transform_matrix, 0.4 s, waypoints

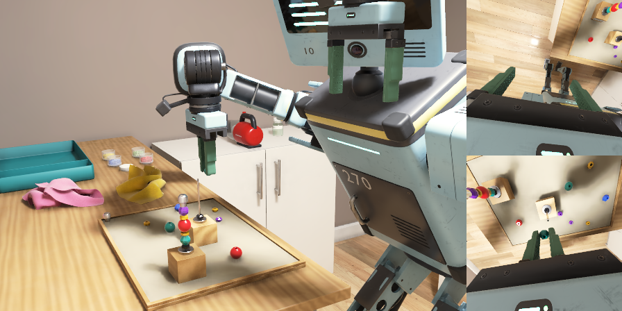R 481 -94 177, -1 0 -100, 0 -100 0, 19. L 362 237 362, 0 0 -100, 0 -100 0, 110. Base. Camera 835 784 445, -41 -88 -25, -90 43 -3
right matrix: 1.000 -0.001 -0.008 0.481 -0.001 -1.000 0.003 -0.094 -0.008 -0.003 -1.000 0.177; gripper: 0.019
left matrix: 1.000 0.001 0.001 0.362 0.001 -1.000 -0.001 0.237 0.001 0.001 -1.000 0.362; gripper: 0.110
base: 0.000 0.000 0.000

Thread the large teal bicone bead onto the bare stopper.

right matrix: 1.000 -0.001 -0.002 0.501 -0.001 -1.000 0.000 -0.107 -0.002 0.000 -1.000 0.179; gripper: 0.010
